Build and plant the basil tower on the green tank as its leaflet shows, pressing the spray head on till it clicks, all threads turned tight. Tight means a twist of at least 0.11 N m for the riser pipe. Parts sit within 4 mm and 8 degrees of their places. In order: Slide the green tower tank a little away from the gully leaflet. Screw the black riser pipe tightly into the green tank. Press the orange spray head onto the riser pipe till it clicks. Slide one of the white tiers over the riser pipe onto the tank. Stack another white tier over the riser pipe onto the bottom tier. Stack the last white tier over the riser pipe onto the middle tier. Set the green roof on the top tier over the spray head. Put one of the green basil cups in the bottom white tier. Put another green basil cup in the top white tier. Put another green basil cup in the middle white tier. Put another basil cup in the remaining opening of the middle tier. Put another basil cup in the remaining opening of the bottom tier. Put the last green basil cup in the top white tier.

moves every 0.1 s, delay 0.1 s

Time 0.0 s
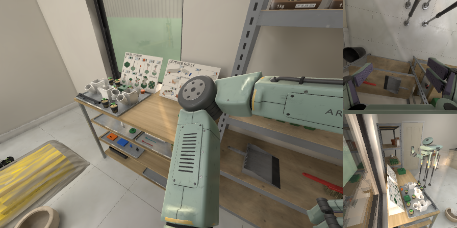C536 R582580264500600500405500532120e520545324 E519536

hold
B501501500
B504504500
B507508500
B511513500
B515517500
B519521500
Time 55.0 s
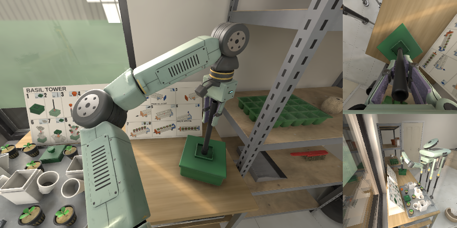C536 R535575343500600499444500583018e457552319 E482536

hold
hold
hold
hold
hold
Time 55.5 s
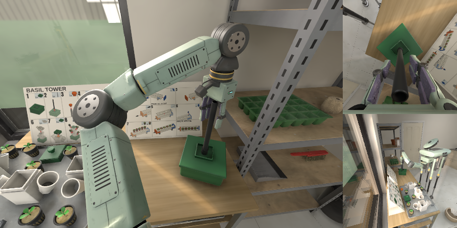C536 R535575343500600499445500584047e457552319 E482536

R497500499e496497497
R485500493e482490486
R470502487501499500500e467490476
R456506490502495499500e458501473
R449510498502491499500e455511472
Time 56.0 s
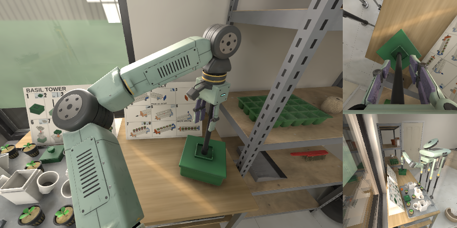C536 R527576340500600501444499583047e450549314 E482536

R446513506502488499500e457514470
R446515511503486499500e459504462
R446516513504484499500e462502459
R448515513504483499500
R447516512505483499500
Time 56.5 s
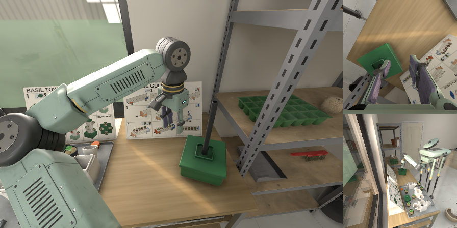C536 R500583344502600507426497567047e429553296 E482536

R447516513505482499500
R445516513505481499500
R447515513505481499500
R446516513506480498500
R447516513506480499500
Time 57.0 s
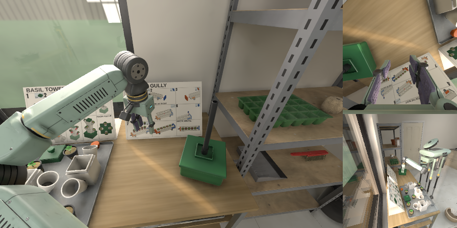C536 R472591350501599516408495539047e415561279 E482536

R447515513505481499500
R446515513505481499500
R446516513506480498500
R446516513506481499500
R447515513505482499500
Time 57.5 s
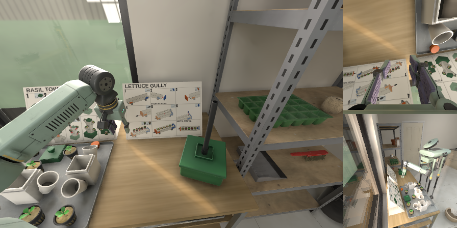C536 R444600356497597525400496505047e409569266 E482536

R445516513505482499500
R446516513505484499500
R447516512504485499500
R449519512504486499500
R454522511504488500500
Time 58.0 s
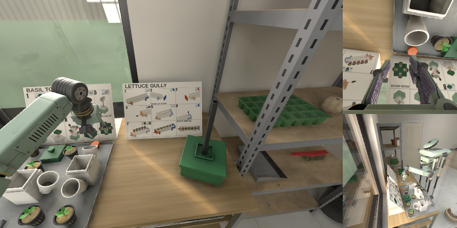C536 R416608363492595530403499475047e407576259 E482536

R468525508503492500500
R483526505
R494517503
R499507501
R500500500500499501500
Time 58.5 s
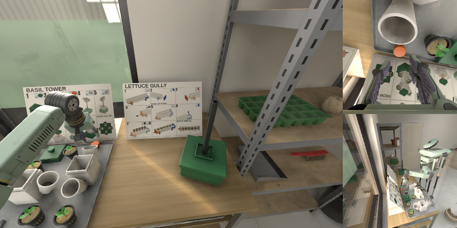C536 R404619366489594532406501466047e406582258 E482536

hold
R501500501500500500500
R501503501
R501516500
R502529500
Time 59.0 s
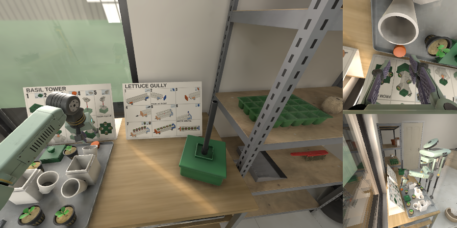C536 R404620366489594532406500466047e406582258 E482536

R502535500
R501529500
R500517499
hold
R500500500
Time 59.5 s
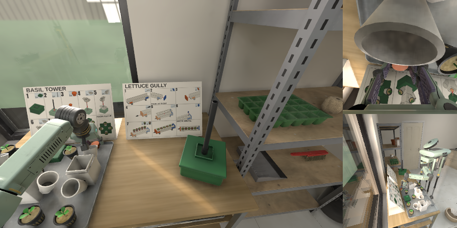C536 R405633366489594532406500466047e406589257 E482536

hold
R500500500500500500460
R500500500500500500460
R500500500500500500460
R500500500500500500460
R500500500500500500490
R500500500500500500490
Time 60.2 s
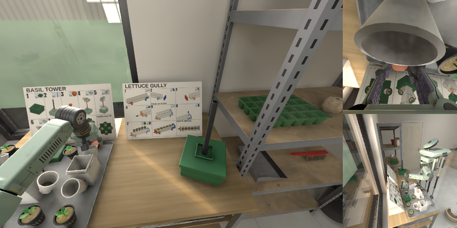C536 R405633366489594532406500466039e406589257 E482536

R500497500500500500490
R501483500e500495502
R504466499
R515454497500502500500
R527454495500505500500
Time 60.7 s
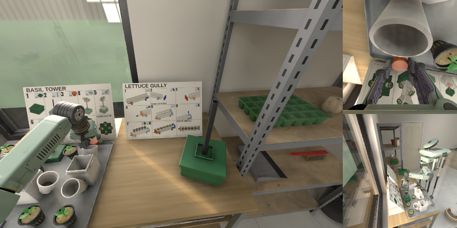C536 R406626365489594532406500466038e406586257 E482536

R539460493500508500500
R546467492499510500500
R550471491499512500500
R551472491500513500500e502490507
R552472491500514499500
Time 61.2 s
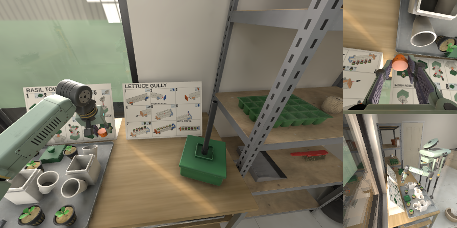C536 R425606362493594534402500479038e407575258 E482536

R553472491499514499500
R552472491499515499500
R552472491500515500500
R552471490500516500500
R551471491500516500500
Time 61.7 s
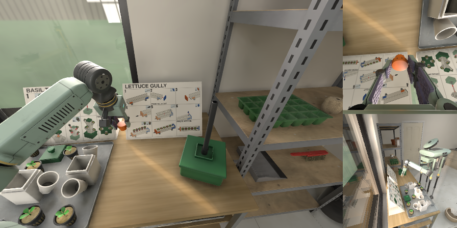C536 R452592357501594534400500505038e409568264 E482536

R551472491500516499500
R552472491499516499500
R553471491499516499500
R552471491500516500500
R552471490500516500500
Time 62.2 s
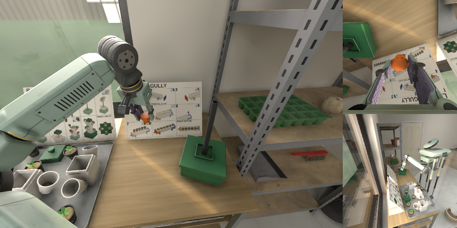C536 R478577353511594532405500532038e414559276 E482536

R551471490500515499500
R551471491500514499500
R552471491500514500500
R552472490500513500500
R550472491500512499500
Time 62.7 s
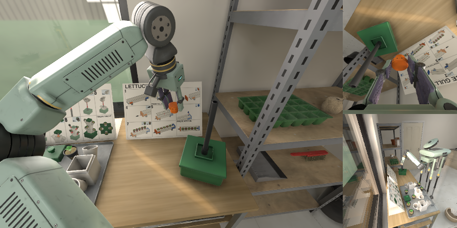C536 R505562348519594528417500556038e426548290 E482536

R550472491500511499500
R549474491500510499500e536484525
R542481492500508500500e533494526
R532489494500505500500e525498520
R517496497
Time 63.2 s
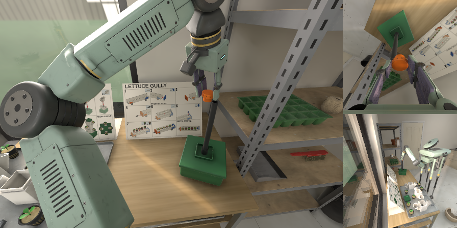C536 R530548343523594524429500570038e444539303 E482536

R506499499501501499500
hold
hold
R500500500
hold
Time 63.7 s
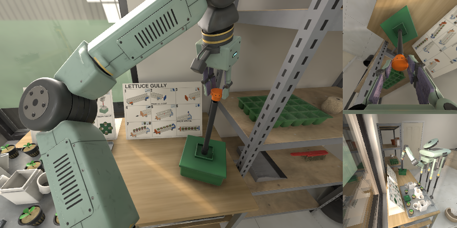C536 R535547342525594524431500572038e447539305 E482536

R500502500
R500506502499500500500
R500508502
R500507501
R500505500
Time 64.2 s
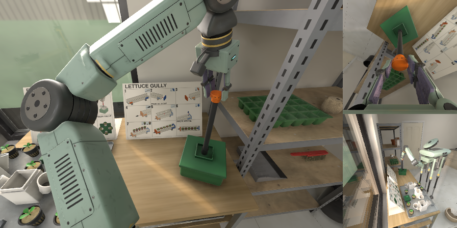C536 R535549343525594523431501572038e447540305 E482536

R500505500
R500505500
R500506500
R500506500
R500507501
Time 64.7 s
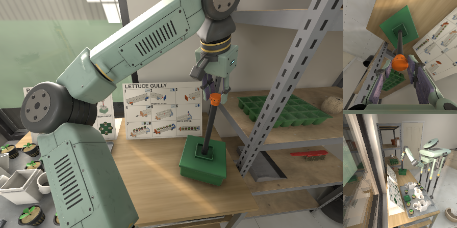C536 R535552343525594523431501572038e446541306 E482536

R500508501
R501508501
R501507501
R501508501
hold
hold
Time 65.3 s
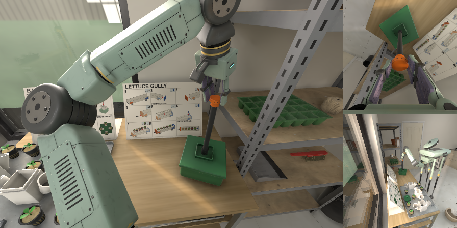C536 R535553343525594524431500572038e445542306 E482536

R500504501
R500501500
R500499500
hold
hold
R500499500500500500540
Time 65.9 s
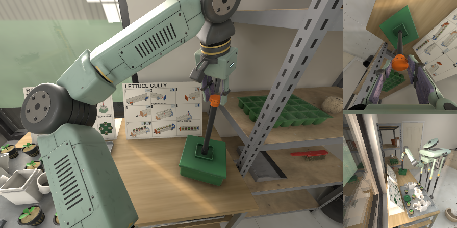C536 R535553342525594523431501572038e445542306 E482536

R500499500500500500540
R500499499500500500540
R500500500500500500540
R500500500500500500533
hold
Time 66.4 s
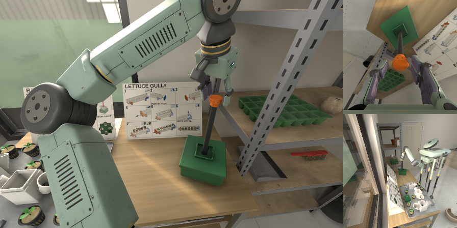C536 R535553342525594523431500572061e445542306 E482536

hold
hold
R499498500
R493486498
R485475495499498499500
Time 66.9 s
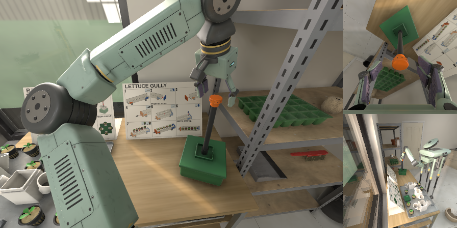C536 R535552342525594523431501572086e445541306 E482536

R469482492498492495500
R454498490497487491500
R445511490496483488500
R445514490495481487500
R445516490495479486500
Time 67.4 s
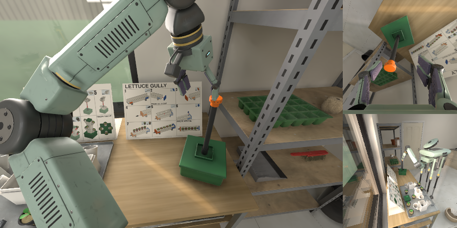C536 R518548338531592524421511560086e432547297 E482536

R446515490494479486500e459537456
R446515490494478485500
R446515490494477485500
R447514490494476484500
R446515490493475484500
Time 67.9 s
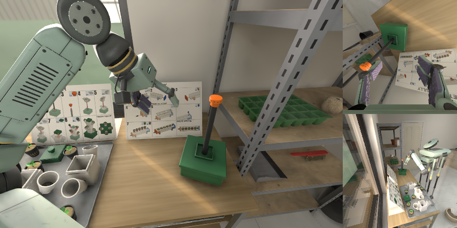C536 R490555333544584531411538525086e412567274 E482536

R446514490493475483500
R449513491494475483500
R451513492494475484500
R452513492493475484500e498528455
R450514492493474483500
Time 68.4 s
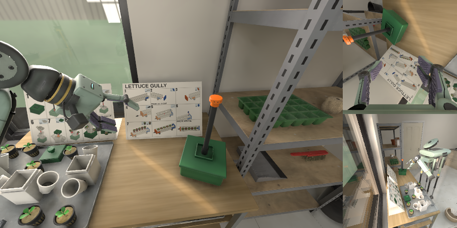C536 R463562328552573544426564481086e405588250 E482536

R452513492494475484500
R452513492494475484500
R453512492494475484500
R453512492494475483500
R452512491494475483500
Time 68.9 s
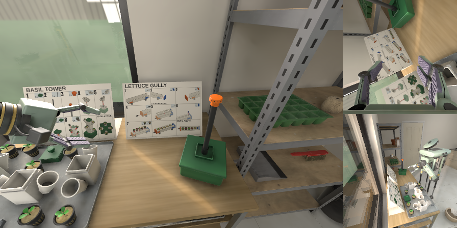C536 R438569324549563560465577447086e407600230 E482536

R451513491494474483500
R452513492494474484500e509508474
R452513492494475484500
R452513491494475483500
R451513491494475483500
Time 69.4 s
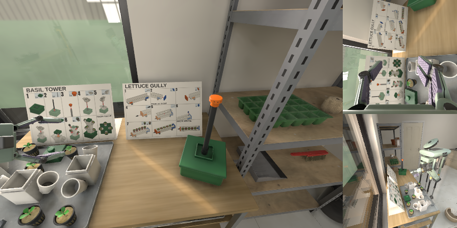C536 R413576320537557573516574435086e412607217 E482536

R450513491493474483500
R450513491493475484500
R448514491494474484500
R447515490494474484500
R447514490494475484500
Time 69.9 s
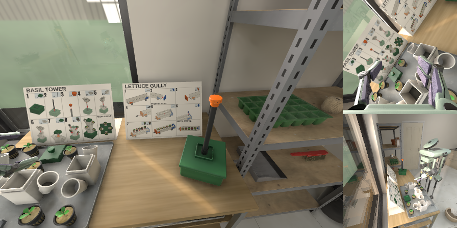C536 R387583315520557580564554446086e414607210 E482536

R446515490494475484500
R444515490494475484500
R445515490495476485500
R445515490495478486500
R445515490495479487500
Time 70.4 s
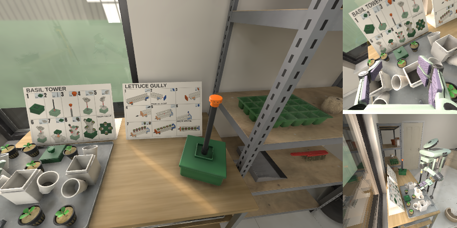C536 R359591309502562578594526477086e413602210 E482536

R446515491495480487500
R447518493495481488500
R451520496496484490500
R465523501497489494500
R480524506498494497500
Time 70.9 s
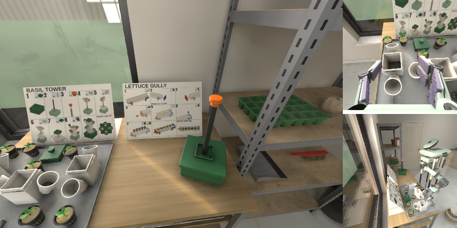C536 R331600304492569572600502509086e409593219 E482536

R492516507499497500500
hold
hold
hold
R500509506
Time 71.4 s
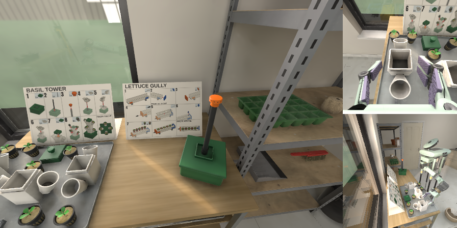C536 R326606306490570570599500515086e408593223 E482536

R499519510
R498526514499500500500
R498527513
R499523511
R499517508
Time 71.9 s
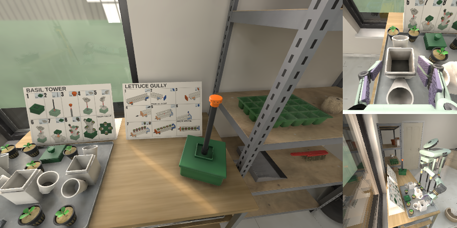C536 R325615311489571570599500515086e408597226 E482536

R499509505
hold
hold
hold
R500499499500500500460
R500499500500500500460
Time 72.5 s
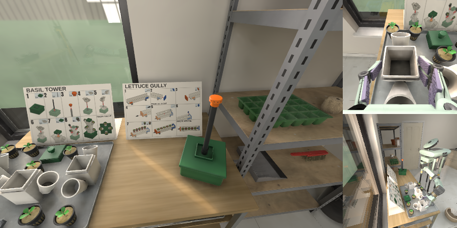C536 R325620313489571570599500515086e408599227 E482536

R500500500500500500460
R500500500500500500460
R500500500500500500490
R500500500500500500490
R501491500500500500490
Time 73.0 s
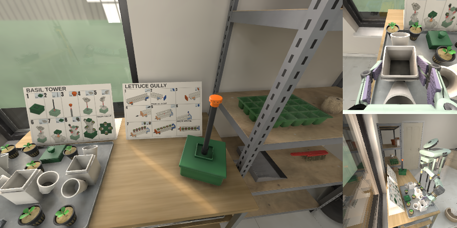C536 R325620313489571570599500515080e408599227 E482536

R501476500
R505460501500501500500
R513450502500503500500
R525453504500506500500
R538459505501508500500
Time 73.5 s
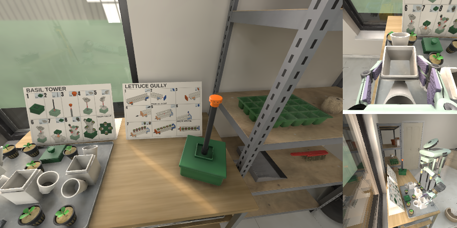C536 R327606313491571569599500513080e407592227 E482536

R546468507501510500500
R549473508500512500500
R551476508500513500500
R553475508500514499500
R552476507500514499500
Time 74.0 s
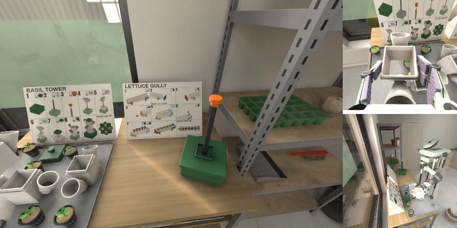C536 R350589317502571570600501496080e408589221 E482536

R553475508500515499500
R552476508501516499500
R552475508501516499500
R553475509500517500500
R552475508500517500500
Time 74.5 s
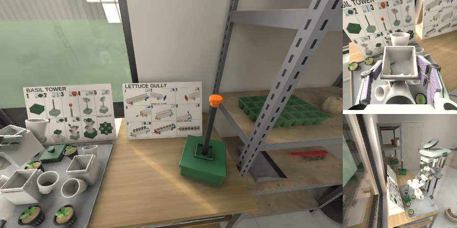C536 R377577321521571567595501470080e408586221 E482536

R553476508500518499500
R551476508500517499500
R552475508500517499500
R552476508501517500500
R552477507501518500500
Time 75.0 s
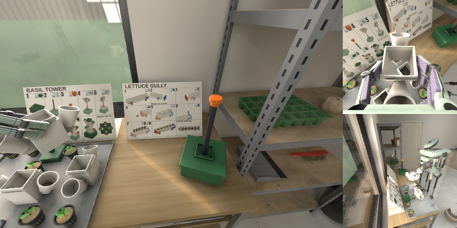C536 R403564325540571558582500443080e406580228 E482536

R553478508500519500500
R554479508500518499500
R554480508500518499500
R555481507500518499500
R555482508500518500500
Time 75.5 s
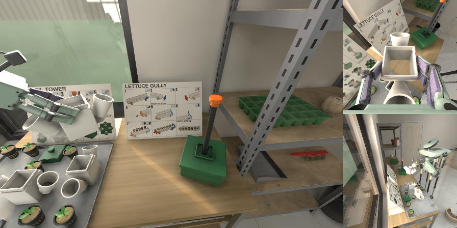C536 R430553329556571543561500421080e405574240 E482536

R554484508500517500500
R555485508500518499500
R554486507500517499500
R554486507501517499500
R554486507501516499500
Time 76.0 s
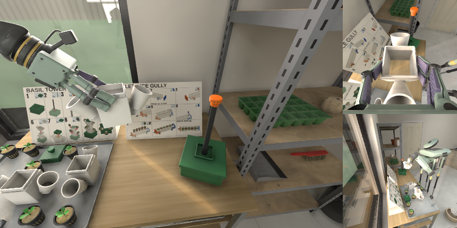C536 R459545333566571523533500405080e408567258 E482536

R556486508500516499500
R555487508500515500500
R555487508500515500500
R555487508500515499500e523482538
R554487508500514499500
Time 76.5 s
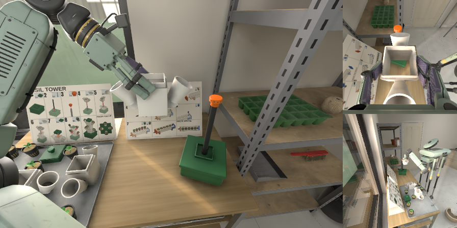C536 R487538337570571504505500400080e416560279 E482536

R554487508501513499500
R555486508501512500500
R555487508500511500500
R554487507500510500500
R548490507500509499500
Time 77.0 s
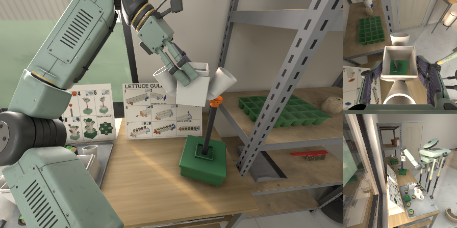C536 R515532341569571487482500402080e432550298 E482536

R538496505500506499500
R524500504500504499500
R510501502
hold
hold
